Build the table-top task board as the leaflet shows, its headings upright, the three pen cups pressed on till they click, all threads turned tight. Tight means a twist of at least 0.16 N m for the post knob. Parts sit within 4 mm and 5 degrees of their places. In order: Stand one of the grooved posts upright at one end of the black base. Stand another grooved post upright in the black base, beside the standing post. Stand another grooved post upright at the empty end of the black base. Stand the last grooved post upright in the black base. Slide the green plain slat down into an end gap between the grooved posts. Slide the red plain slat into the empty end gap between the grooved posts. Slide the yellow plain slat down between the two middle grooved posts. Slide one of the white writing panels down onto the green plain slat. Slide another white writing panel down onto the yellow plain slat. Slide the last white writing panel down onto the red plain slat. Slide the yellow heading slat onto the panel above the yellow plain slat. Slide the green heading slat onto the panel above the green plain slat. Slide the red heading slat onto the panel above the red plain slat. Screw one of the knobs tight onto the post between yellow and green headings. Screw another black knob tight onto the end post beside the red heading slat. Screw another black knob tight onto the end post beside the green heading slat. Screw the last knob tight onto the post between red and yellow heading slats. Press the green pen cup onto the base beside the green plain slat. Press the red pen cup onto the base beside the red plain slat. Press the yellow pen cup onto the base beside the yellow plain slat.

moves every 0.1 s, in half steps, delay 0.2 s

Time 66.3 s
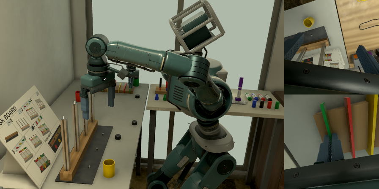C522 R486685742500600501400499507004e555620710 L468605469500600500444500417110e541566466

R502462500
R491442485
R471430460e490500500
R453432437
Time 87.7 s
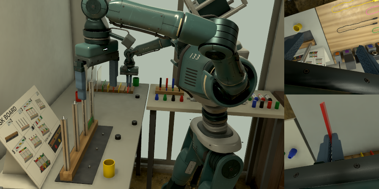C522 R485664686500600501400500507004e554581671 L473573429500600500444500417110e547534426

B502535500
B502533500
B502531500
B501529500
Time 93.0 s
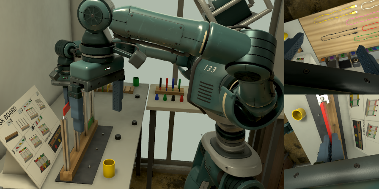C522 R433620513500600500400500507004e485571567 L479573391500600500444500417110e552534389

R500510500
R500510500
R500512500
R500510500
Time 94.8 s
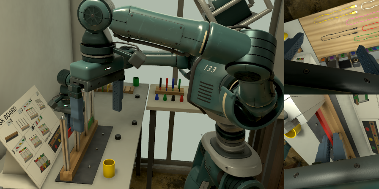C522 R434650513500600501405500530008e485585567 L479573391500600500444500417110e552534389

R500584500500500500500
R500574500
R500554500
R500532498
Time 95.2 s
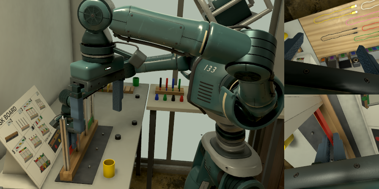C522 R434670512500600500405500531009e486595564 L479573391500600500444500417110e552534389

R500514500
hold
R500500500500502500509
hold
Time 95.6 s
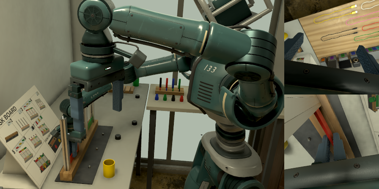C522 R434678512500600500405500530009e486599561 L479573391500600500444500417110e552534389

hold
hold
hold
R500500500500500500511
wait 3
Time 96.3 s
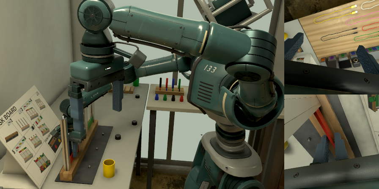C522 R434678512500600500405500531018e486599562 L479573391500600500444500417110e552534389

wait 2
R498474500
R498444500
R500420500
R502410500
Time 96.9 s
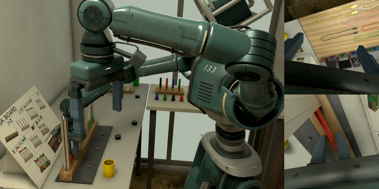C522 R434676512500600500405500531020e486598562 L479573391500600500444500417110e552534389

R500404500
R500404500
R500402500
R500402500
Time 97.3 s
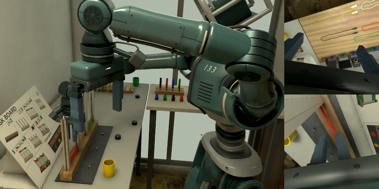C522 R434657512499600500405499531020e485589567 L479573391500600500444500417110e552534389

R500402500e500448500
R500406500e502448498
R501414504
R504426511
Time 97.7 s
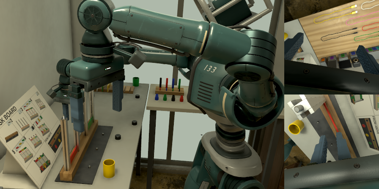C522 R433635512499600500405499531020e485578568 L479573391500600500444500417110e552534389

R512446545500506500500
R522464579500516500500
R527480607500540500500
R530492617500564498500
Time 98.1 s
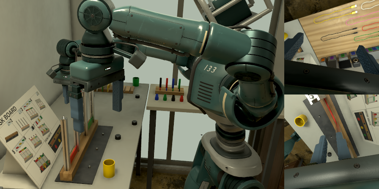C522 R435618517499600500406499533020e486570572 L479573391500600500444500417110e552534389

R530502617500582498500
R530508615500592500500
R532512612500594500500
R531518610500594498500
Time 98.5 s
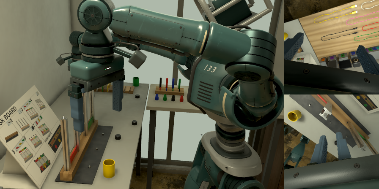C522 R441616541499600500429500571020e495570594 L479573391500600500444500417110e552534389

R531526608500594498500
R531532608502594500500e563510562
R531538606502594500500
R530544600500594500500
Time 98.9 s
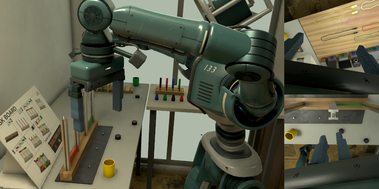C522 R448620566499600500493500600020e508573612 L479573391500600500444500417110e552534389

R529552598500594500500
R529558597500594498500
R528564593500594500500
R527570589500594500500
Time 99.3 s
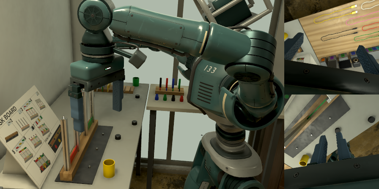C522 R456629589500600501561500579020e523577623 L479573391500600500444500417110e552535389

R527578585500588500500
R524586581500576500500
R523592577500552500500
R520592570500528500500
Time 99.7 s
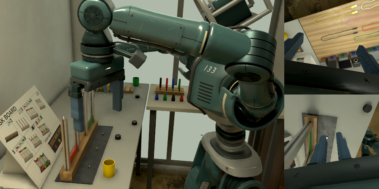C522 R462645609500600501598500520020e534581628 L479573391500600500444500417110e552535389

R515576554500512500500
R510556535
R505530515
R503510506
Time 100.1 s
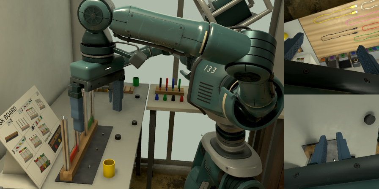C522 R467665624501600500600499493020e537583629 L479573392500600500444500417110e552535389

hold
hold
hold
hold
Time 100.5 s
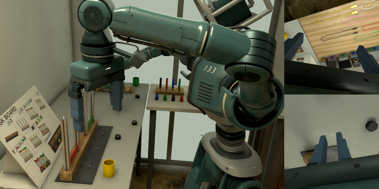C522 R468669626501600500600499493020e537584629 L479573391500600500444500417110e552535389

R498498500
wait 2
R500498498
hold
R500500500
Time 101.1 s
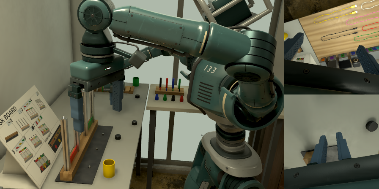C522 R467668626501600500600499493020e537584629 L479573391500600500444500417110e552535389

B500499500
B500496500
B501493500
B502489500
B502485500
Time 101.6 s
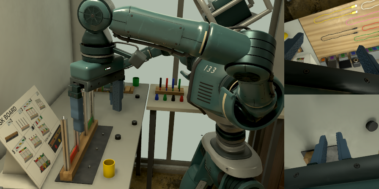C522 R467668626501600500600499494020e536584630 L479573392500600500444500417110e552535390

B502481500
B502478500
B503475500
B503472500
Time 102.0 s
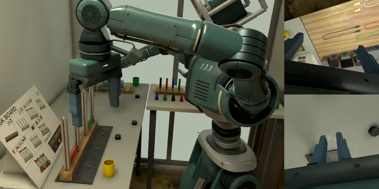C522 R465668632501600500600499494020e534584636 L477573398500600500444500417110e550535396

B503470500
B504468500
B504466500
B504464500
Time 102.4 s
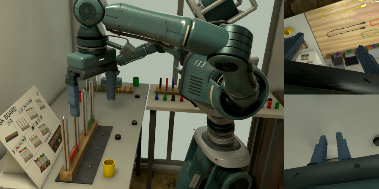C522 R462668644501600500600499494020e531584648 L473573410500600500444500417110e547535407

B504463500
B504463500
B504463500
B504462500
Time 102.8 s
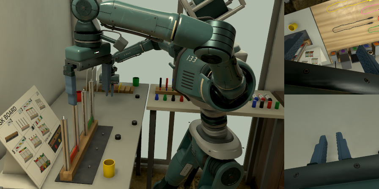C522 R457668659501600500600499494020e526584663 L468573425500600500444500417110e542535422

B505463500
B504464500
B504465500
B504467500
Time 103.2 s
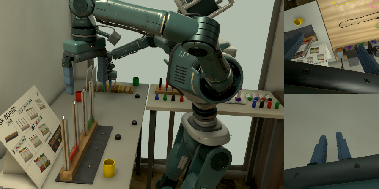C522 R452668676501600500600499494020e521584679 L463573441500600500444500417110e537535439

B504469500
B503471500
B503474500
B502477500
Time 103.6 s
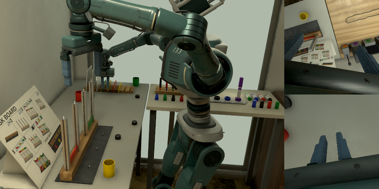C522 R447668690501600500600499494020e517584693 L459573456500600500444500417110e532535453

B502480500
B502484500
B502488500
B501491500
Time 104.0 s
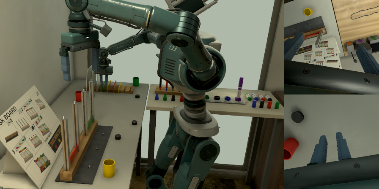C522 R444668700501600500600499494020e514584703 L456573466500600500444500417110e529535463

B500495500
hold
hold
hold
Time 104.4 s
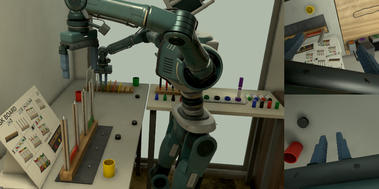C522 R443668704501600500600499494020e512584707 L454573470500600500444500417110e528535467

hold
hold
R510500523
R522500547
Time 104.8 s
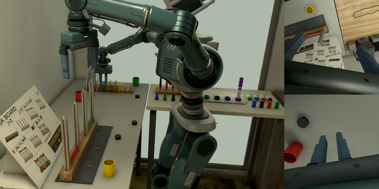C522 R443668704501600500600499494020e512584707 L454573469500600500444500417110e528535467

R535500571
R542500590
R546500600
R548496601
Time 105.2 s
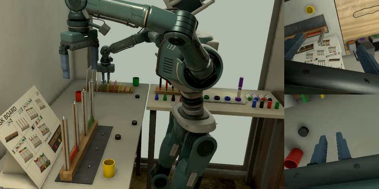C522 R448668713501600500600499494020e517583709 L454573470500600500444500417110e528535467

R550492601
R551492597
R549504585
R542518570
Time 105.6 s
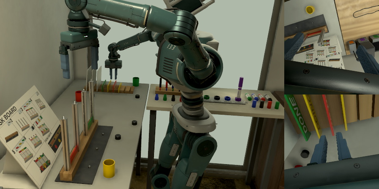C522 R458667736501600500600499494020e522582710 L454573470500600500444500417110e528535467

R526528542
R511532518
R503522504
hold
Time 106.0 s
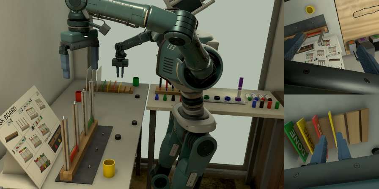C522 R468670751501600500600499493020e522583710 L455573470500600500444500417110e528535467

R500500500
hold
R499502496
R497516480
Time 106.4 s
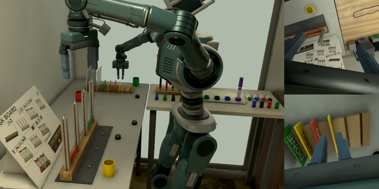C522 R468673751501600500600499494020e520583710 L455573470500600500444500417110e528535467

R496530464
R498538464500502500500
R499542472498502500496
R499540484
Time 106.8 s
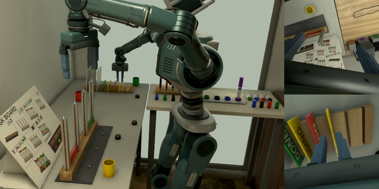C522 R467678746501600500600499493020e520583710 L454573470500600500444500417110e528535467

R499536496
R500522500
hold
hold
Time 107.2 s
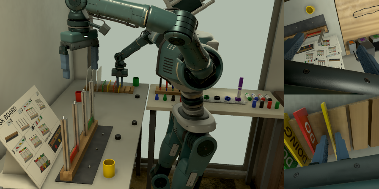C522 R467686743501600499600499493016e517586709 L454573470500600500444500417110e528535467

R500498502502500500484
hold
hold
hold
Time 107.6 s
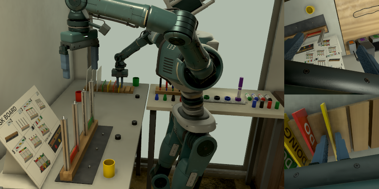C522 R467686743501600500600499493012e516586708 L454573470500600500444500417110e528535467

hold
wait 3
R500482498
R499460496
R501442484498500502500
